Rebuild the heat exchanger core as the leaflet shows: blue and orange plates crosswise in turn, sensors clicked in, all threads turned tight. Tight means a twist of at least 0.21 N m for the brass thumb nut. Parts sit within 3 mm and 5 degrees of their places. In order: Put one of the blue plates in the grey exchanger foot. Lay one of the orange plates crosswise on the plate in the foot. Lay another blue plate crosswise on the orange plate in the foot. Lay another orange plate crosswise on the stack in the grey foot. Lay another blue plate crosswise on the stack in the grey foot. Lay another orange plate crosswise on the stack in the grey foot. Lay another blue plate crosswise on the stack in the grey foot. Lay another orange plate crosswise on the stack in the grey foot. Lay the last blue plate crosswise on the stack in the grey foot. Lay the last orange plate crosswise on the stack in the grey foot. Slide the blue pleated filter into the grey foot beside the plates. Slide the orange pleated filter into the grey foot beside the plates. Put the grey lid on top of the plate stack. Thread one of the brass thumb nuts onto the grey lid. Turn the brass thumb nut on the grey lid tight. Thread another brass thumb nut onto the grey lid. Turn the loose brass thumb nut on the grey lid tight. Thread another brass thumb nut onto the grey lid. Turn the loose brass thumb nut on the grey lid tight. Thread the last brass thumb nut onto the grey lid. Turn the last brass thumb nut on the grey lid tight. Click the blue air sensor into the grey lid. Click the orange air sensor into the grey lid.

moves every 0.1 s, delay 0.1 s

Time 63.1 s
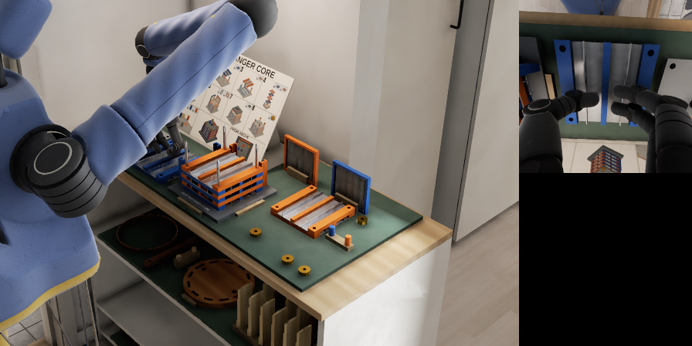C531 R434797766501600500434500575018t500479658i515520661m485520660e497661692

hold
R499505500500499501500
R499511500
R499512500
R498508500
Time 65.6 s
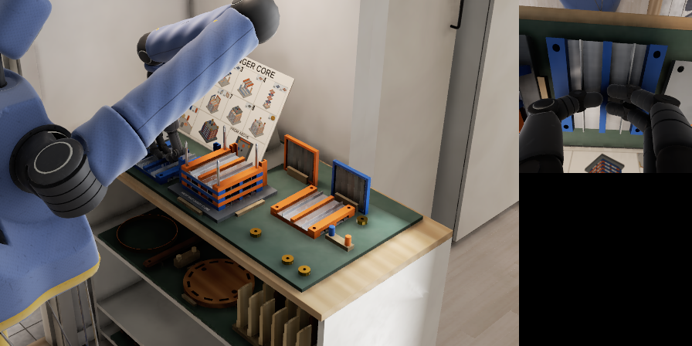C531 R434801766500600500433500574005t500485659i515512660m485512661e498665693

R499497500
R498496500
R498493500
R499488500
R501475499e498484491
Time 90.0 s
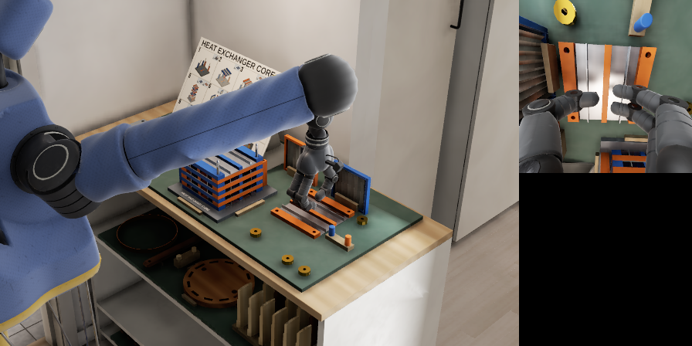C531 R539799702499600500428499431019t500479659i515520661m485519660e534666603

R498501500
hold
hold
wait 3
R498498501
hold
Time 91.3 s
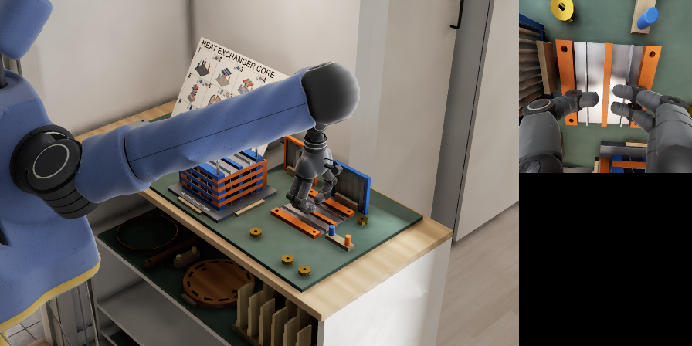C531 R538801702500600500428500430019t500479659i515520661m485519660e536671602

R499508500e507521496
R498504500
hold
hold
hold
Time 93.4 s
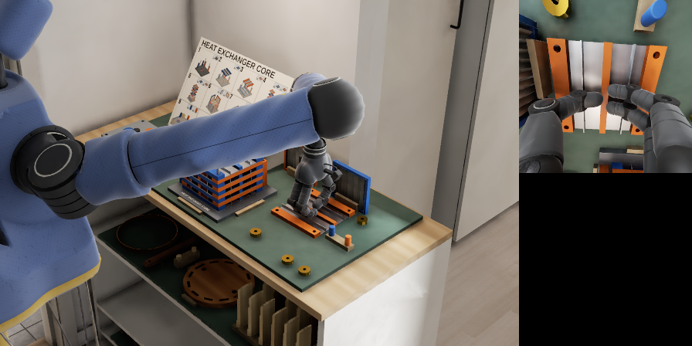C531 R539803702500600500428500430005t500485659i515512660m485512660e537675601

R497483501
R493466503
R487449506e492477496
R476438510500498500500e488468500
R466435515500494500500e486465506
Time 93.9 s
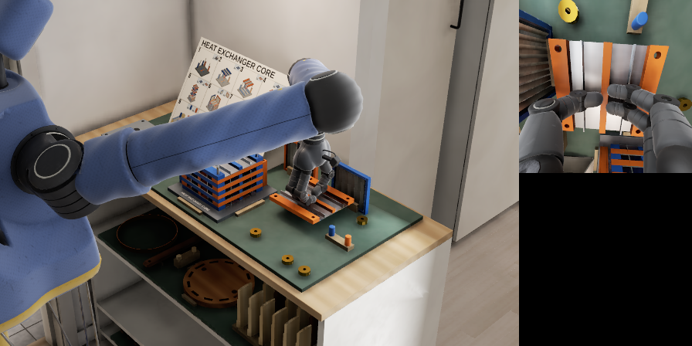C531 R534784704501600501429501430005t500485659i515512660m485512660e533666600

R461435518499483500500e484463511
R459437519499471501500e482462514
R459448518499461501500e482466515
R458461518499456501500e484471517
R458478518499453500500e487479521
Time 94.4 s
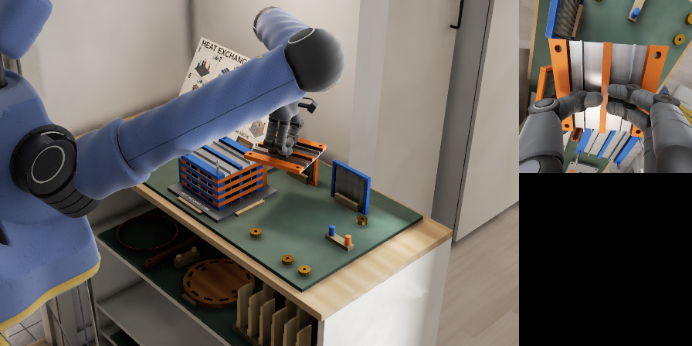C531 R513756713501600500475500403005t500485659i515512660m485512660e524647606

R459490519500453500500e490485522
R459498518500454501500e491489523
R459498518500455501500e491489524
R459498517500460501500e491491525
R459499518500468501500e492492525
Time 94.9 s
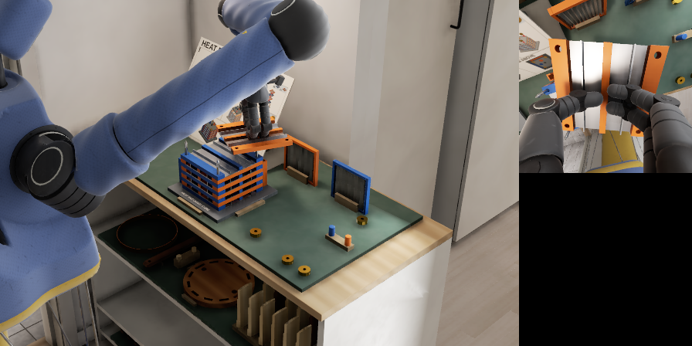C531 R495754721501600500547500412005t500485659i515512660m485512660e518639619

R460504517500481500500
R464509515500492500500
R474513511t500507496i500495498m500495498
R485514506
R494509502501500501500
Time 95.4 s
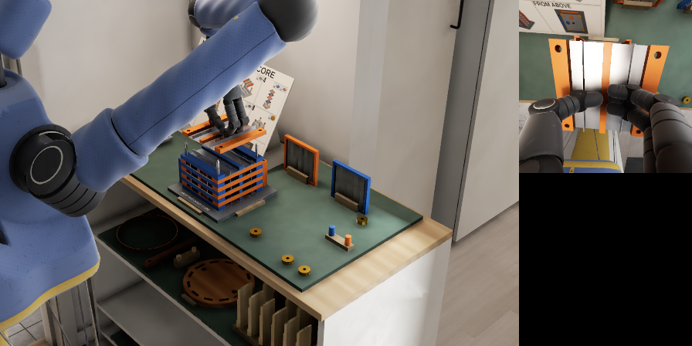C531 R477760728501600499567499426005t500485659i515512661m485512661e516639632

R497503500
hold
hold
R499503501
R499509501
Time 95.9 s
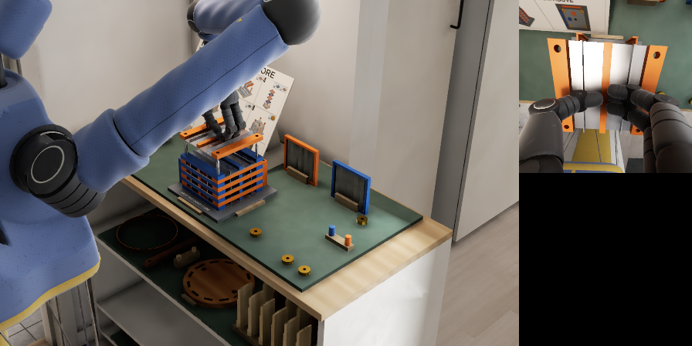C531 R477761729500600500567500426005t500485659i515512661m485512661e517640632

R499511501
R499511500
R498515500e503508506
R499521500
R499517500
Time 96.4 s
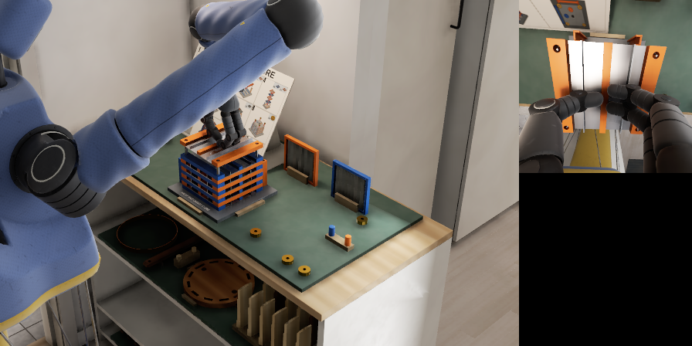C531 R477769729500600500567500426005t500485659i515512661m485512661e518644635

R499511500
hold
R498500500
hold
hold
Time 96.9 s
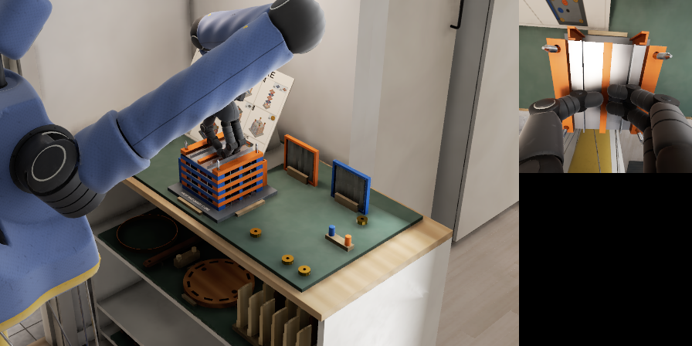C531 R477773729500600500567500426005t500485659i515512661m485512661e519646636

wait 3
R498499499
hold
hold
R499498500
hold
R499499500t500503498i500497499m500497499
R498500500t500500501i500499500m500499500
R498496500t500498500i500502500m500502500
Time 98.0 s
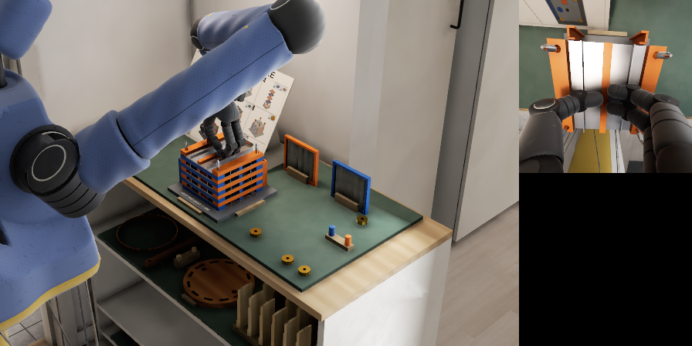C531 R477774728500600500567500426005t500485660i515512661m485512661e520646636

R498488500t500497500i500504500m500504500
R503477499500502500500t500495500i500507500m500506500
R510466498500506500500t500492499i500510499m500510499
R525467494500513500500e497488476
R542479490499522499500t500496499
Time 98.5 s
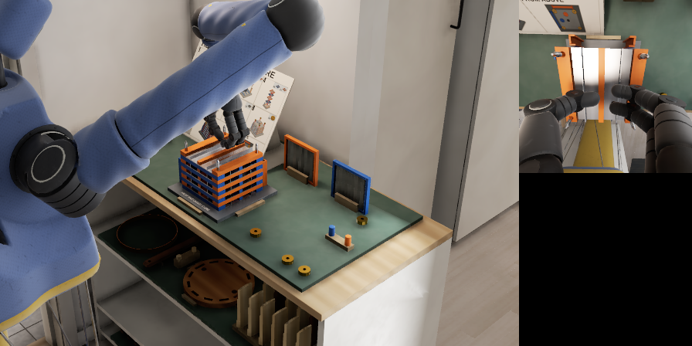C531 R482762727500600501560500420022t500477659i515521660m485521660e518641629

R555492487499529500500i500502500m500502500
R562498486500532500500
R563499486500532499500e512515474
R562499485499533499500e509512478
R561498486499533499500e508512481
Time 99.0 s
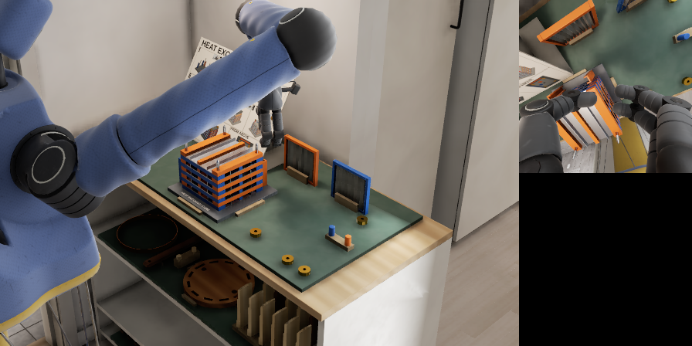C531 R514760720499600500509500400025t500475659i515523660m485523660e524647614

R562498486500533498500e509514483
R563499485500533498500e509514486
R563499485500533498500e508513490
R562500486499532499500e507514494
R561502486499532499500e507515498
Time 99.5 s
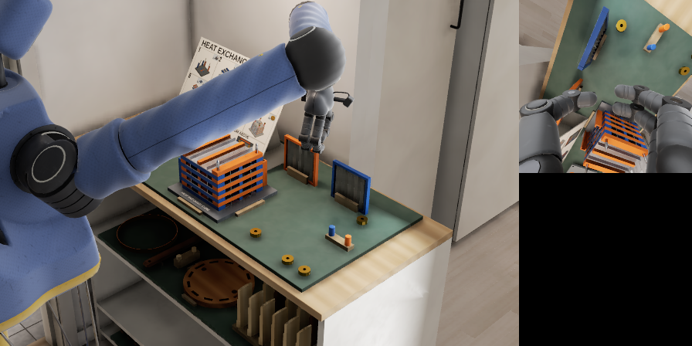C531 R548760713499600500451500413025t500476659i515523660m485523660e528654607

R552511488500528498500
R539525491500520498500
R521532494499512498500
R508526498
R500515501
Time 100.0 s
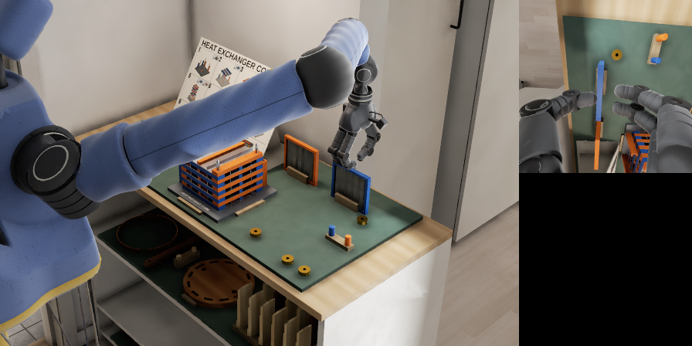C531 R566772709499600499426499433025t500476659i515523660m485523660e532663607

hold
hold
hold
hold
hold
hold
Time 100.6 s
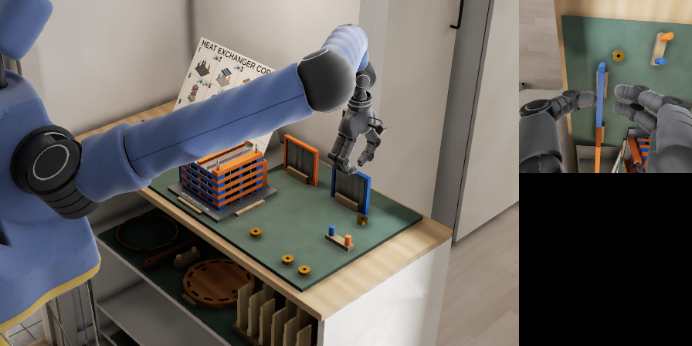C531 R566774709500600500426500433025t500476659i515523660m485523660e533664607

hold
R500503505
R501508508
R501511507
R500509503501500500500
R499505500
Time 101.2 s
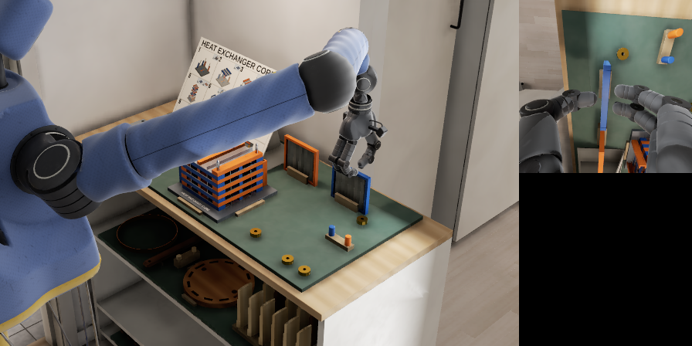C531 R567778712500600500426500433025t500476659i515523660m485523660e534666610

hold
hold
hold
Rt500505500i500496500m500496500
Rt500506500i500495500m500495500
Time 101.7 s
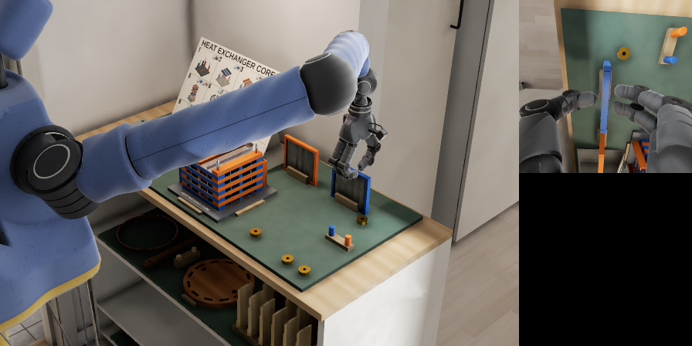C531 R567779712500600500426500433023t500476659i515522660m485522660e534667610

Ri500495500m500495500
Rt500504500i500495500m500495500
Ri500495500m500495500
Rt500503500i500495500m500495500
Rt500503500i500495500m500495500
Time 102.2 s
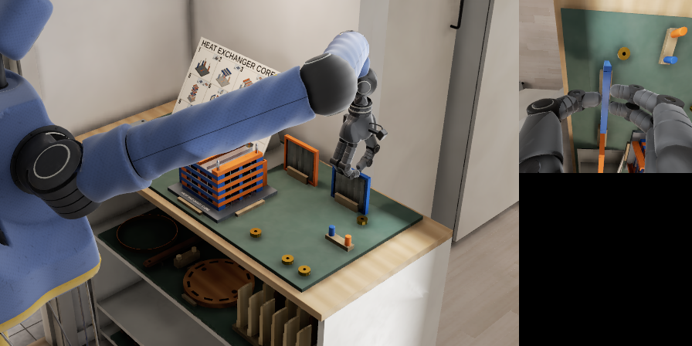C531 R567779712500600500426500433009t500483659i515514660m485514660e534667609

Rt500504500i500495500m500495500
Rt500504500i500495500m500495500
Rt500500499i500499499m500499499
Rt500502497i500498498m500498498
Rt500504496i500497497m500497497
hold
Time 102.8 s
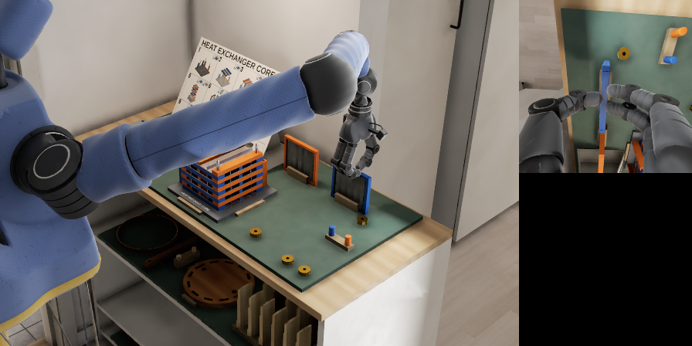C531 R567779712500600500426500433005t500484659i515511660m485511660e534667609

R498497500t500505497e500499504
hold
R498496501
R498496500
R499496500
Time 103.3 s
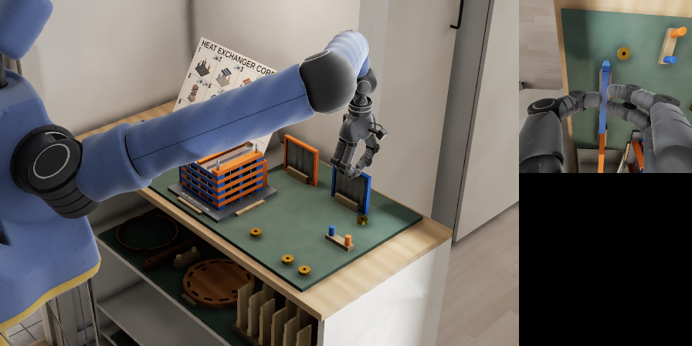C531 R566778712500600500426500433005t500484659i515511660m485511660e533665610

R499495500
R498491500
R498483500
R496465501500499500500
R491448503500496500500e489476503
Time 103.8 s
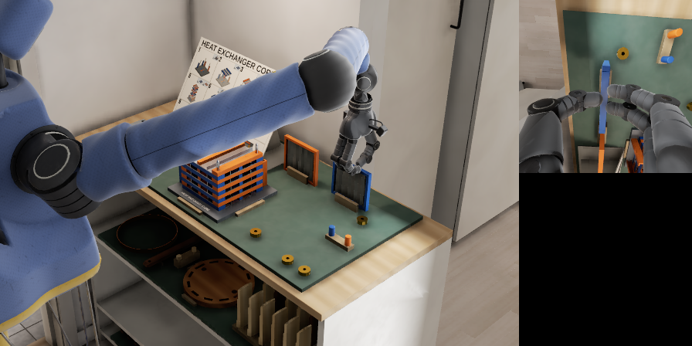C531 R566773712500600501426500433005t500484659i515511660m485511660e532662609

R476438508499488500500e484467506
R460435514499480500500e481464508
R447434519499473500500e478461511
R441437521499468500500e474459513
R439447522499467501500e467453516
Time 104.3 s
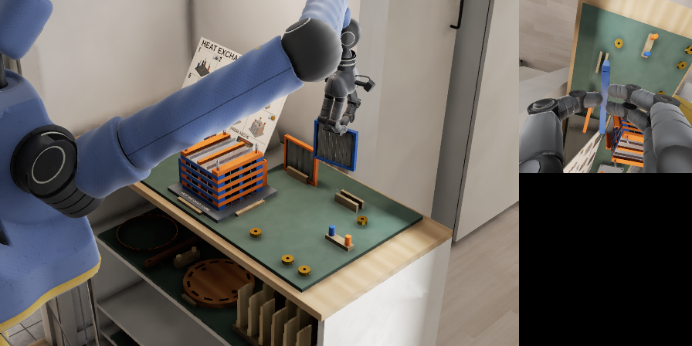C531 R546738719501600501457501410005t500484659i515511660m485511660e521642611

R439462521499467501500e468458516
R439478522500467501500e468461516
R438491522500467501500e474472517
R437498522500467501500e481482518
R437500522500466501500e486489519
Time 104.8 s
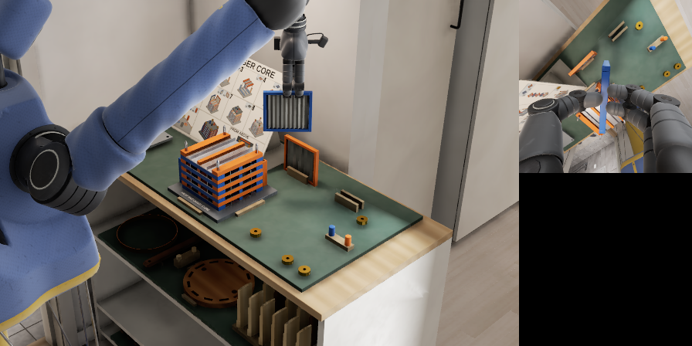C531 R518728728501600500508500400005t500484659i515511660m485511660e505623620

R437500522500466501500e490493521
R437499522500467501500e493497522
R437499522500472501500e492497524
R437499522500477501500e489495526
R437501522500486501500e488496528
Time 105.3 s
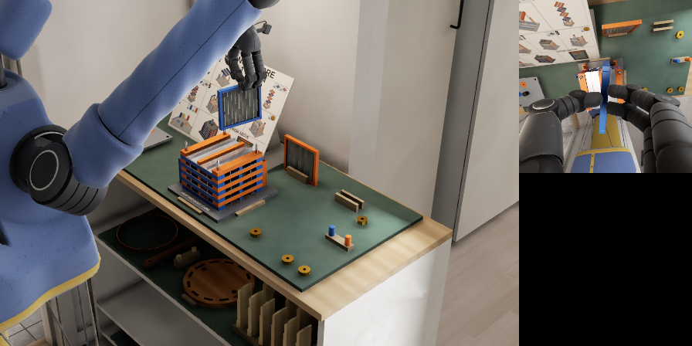C531 R486728739501600500560499420005t500484659i515511660m485511660e497618632

R439503521500494501500e490500529
R451517517e499508528
R466532512e508516526
R483546506e516523522
R493552502e520527518
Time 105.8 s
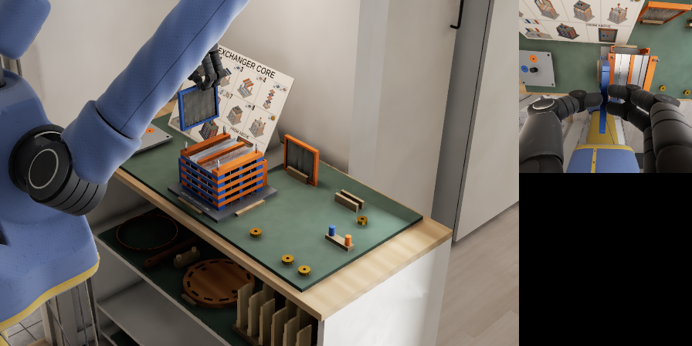C531 R462737747501600499567499426005t500484659i515511660m485511660e496622647

R497542500501500501500e517523513
R498525500
R498508499
R497502499
hold
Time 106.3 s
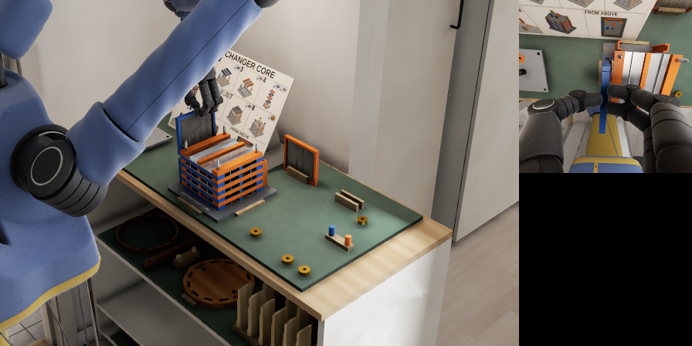C531 R461753747500600500567500426005t500484659i515511660m485511660e500628651

hold
R504500502500500501500
R507501504500499501500
R506504503500499501500
R502505502
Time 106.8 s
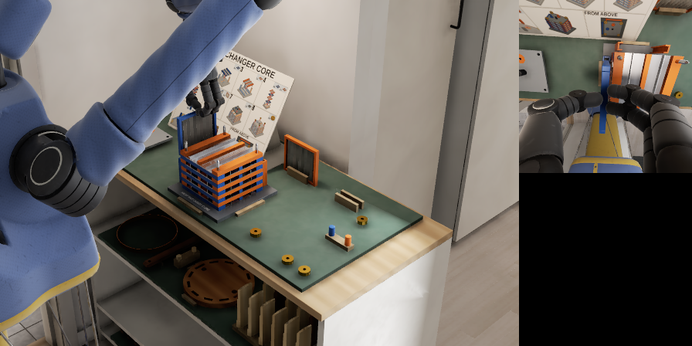C531 R463754748499600500568501426005t500484659i515511660m485511660e502630651

R500503501
hold
hold
R497502500
R497505500
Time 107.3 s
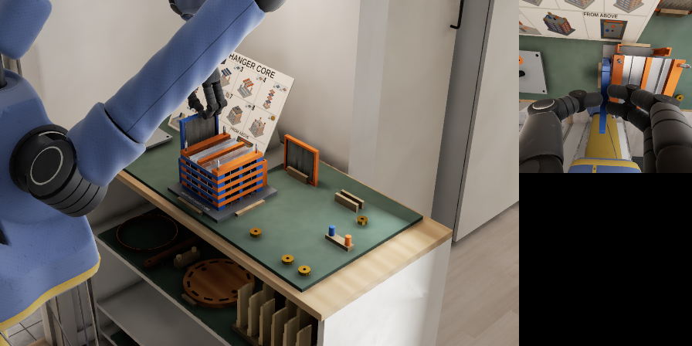C531 R464755749499600500568501426005t500484659i515511660m485511660e502631651

hold
hold
hold
R498499500
hold
R498503501
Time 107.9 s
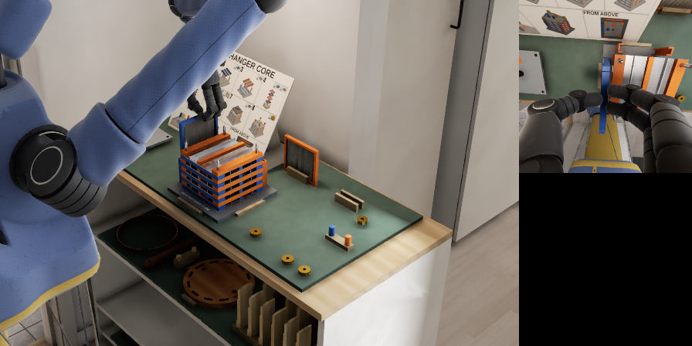C531 R463757749499600500568501426005t500484659i515511660m485511660e503631652

R499510500
R499518500
R499523500
R498524500e507514509
R498524499e507514509
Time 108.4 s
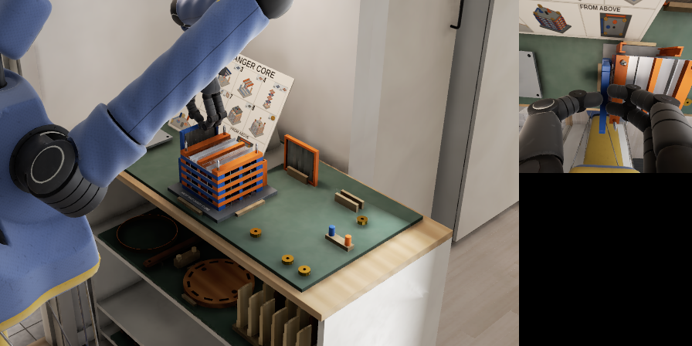C531 R463768749499600500568501426005t500484659i515511660m485511660e505636656

R498520500e506512507
R498514500e505510505
R499507500e504507503
R499501500e503503500
Re502502500
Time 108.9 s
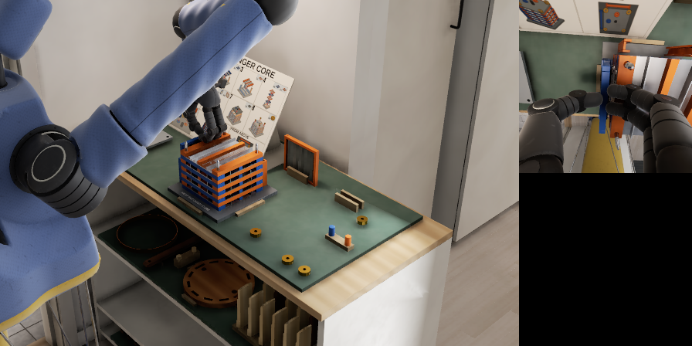C531 R463774749499600500568501426005t500484659i515511660m485511660e507640658

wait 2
R499500500t500503499i500498499m500498499
Rt500500499i500499500m500499500
Rt500498500i500502500m500502500
R498498500t500497500i500503500m500503500
R498493500t500496500i500505500m500505500
R499485500500501500500t500492500i500510500m500510500
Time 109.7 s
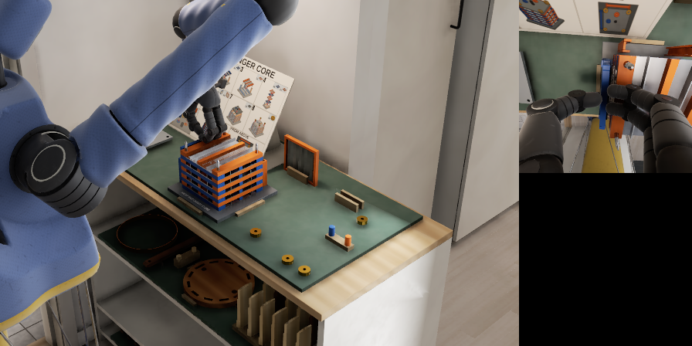C531 R463773749499600500568501426009t500482659i515513660m485513660e507640658

R504470500500504500500t500494500
R512460499500509500500t500497500e496483480
R529465498500519500500e502489477
R546477497500529500500e510501477
R557490498499535500500
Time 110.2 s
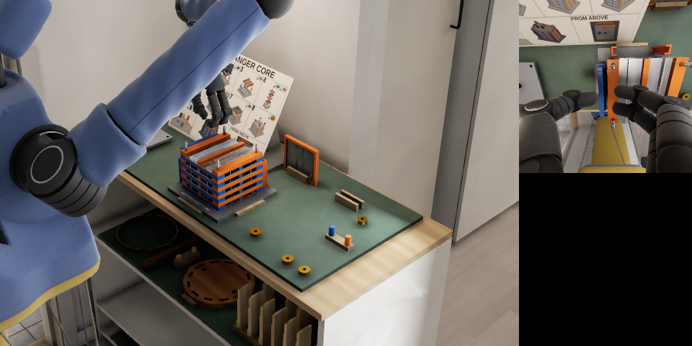C531 R472758748499600501552501414024t500476659i515522660m485522660e507634647

R560497497499537500500
R560499498499538499500
R561499497500539498500e515515489
R560499497500538498500e512513491
R559500496499538498500
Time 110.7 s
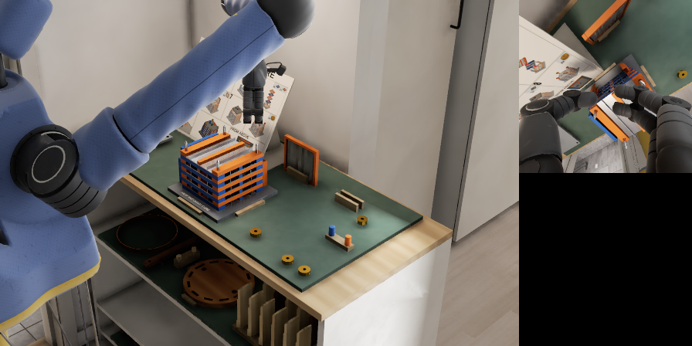C531 R505757747499600501486501401024t500476659i515522660m485522660e516642639

R558506497499537499500
R555514498500535499500
R542529498500527498500
R526539498499517498500
R510534499e509520507
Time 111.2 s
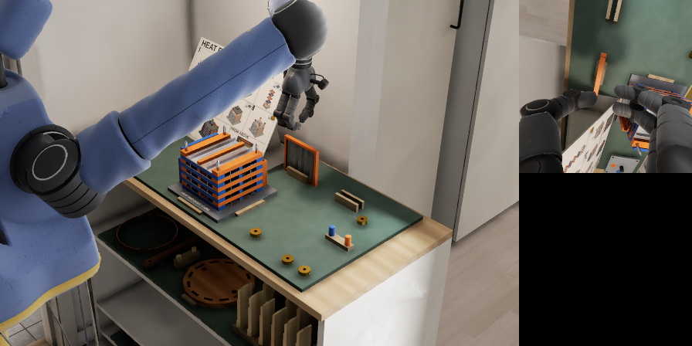C531 R533768746499600500432499427024t500476659i515522660m485522660e523654639

R501520500500502499500
R497507501
R498501500
hold
hold
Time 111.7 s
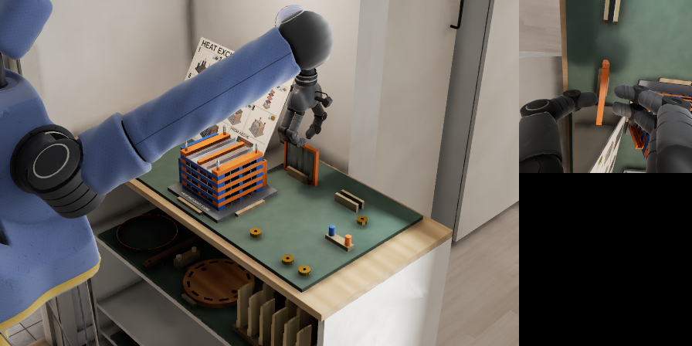C531 R533774746500600500431500428024t500476659i515522660m485522660e524657640

R501504501500504499500
R502508502500507499500
R501511502
R500509501
R499505500
